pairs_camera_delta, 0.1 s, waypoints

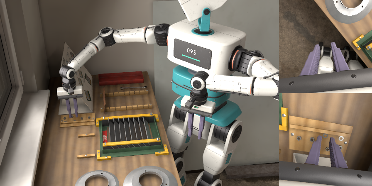R -356 117 1906, 2 85 52, -99 9 -11, 22. L 233 173 1477, 1 85 52, -90 -22 37, 31. Base. Camera 1135, -1 -85 -52

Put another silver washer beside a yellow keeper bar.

R: position x=+1 y=+2 z=+1 rotation rx=+0.1 ry=+0.5 rz=+0.8 | L: position x=+0 y=+0 z=+0 rotation rx=+0.0 ry=-0.2 rz=-0.2 | base forward=+0 left=+0 turn_left=+0.0
